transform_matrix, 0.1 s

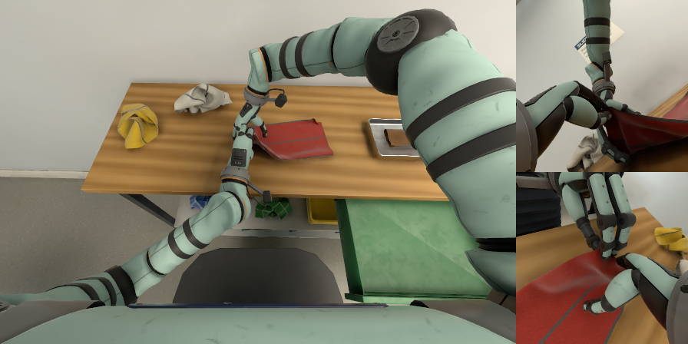R 490 11 877, -14 -32 -94, -31 91 -27, 53, tips 13 6 104, 18 72 105, 4 73 105. L 456 19 937, 86 -16 -49, -50 1 -87, 0, tips 14 -37 103, 17 -49 105, 3 -47 104. Base. Head 0 55. Camera 125 0 1356, 47 0 -88, 0 -100 0
right matrix: -0.941 -0.306 -0.144 0.490 -0.247 0.914 -0.322 0.011 0.230 -0.268 -0.936 0.877; gripper: 0.053; thumb: 0.013 0.006 0.104; index: 0.018 0.072 0.105; middle: 0.004 0.073 0.105
left matrix: -0.145 -0.497 0.856 0.456 -0.987 0.012 -0.160 0.019 0.069 -0.868 -0.492 0.937; gripper: 0.000; thumb: 0.014 -0.037 0.103; index: 0.017 -0.049 0.105; middle: 0.003 -0.047 0.104
base: 0.000 0.000 0.000
head: -0.002 0.959

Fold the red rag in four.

right matrix: -0.941 -0.306 -0.143 0.494 -0.247 0.913 -0.323 0.015 0.230 -0.269 -0.935 0.884; gripper: 0.036; thumb: 0.013 0.016 0.104; index: 0.018 0.065 0.105; middle: 0.004 0.070 0.105
left thumb: 0.014 -0.043 0.100; index: 0.017 -0.042 0.102; middle: 0.004 -0.045 0.103
